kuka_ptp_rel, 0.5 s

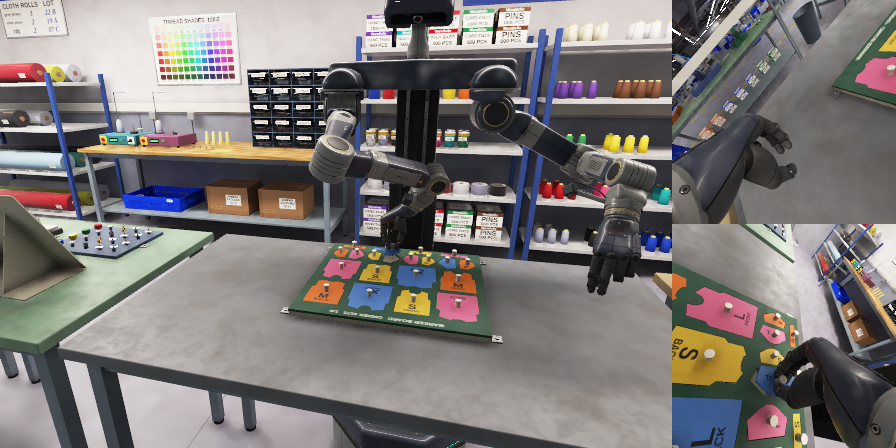R joints -12 71 -111 102 93 -97 -129, 176 -31 60, 2 2 -100, -37 -93 -3, 4, tips 15 36 124, 24 55 125, 6 55 125, -10 42 58, -22 41 53. L joints 96 63 -88 94 79 -60 -27, 434 420 116, 0 -1 -100, -94 34 0, 22, tips 15 -28 125, 24 -65 125, 6 -66 126, -10 -40 66, -22 -39 59. Torso joints 665. Base. Camera 1292 90 513, -91 -24 -33, -25 97 -1

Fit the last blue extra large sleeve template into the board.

R: PTP_REL {A1 0.55, A2 -1.82, A3 -2.22, A4 -0.67, A5 -3.56, A6 2.52, A7 1.15}
R: GRIP(0.5)
L: GRIP(21.8)
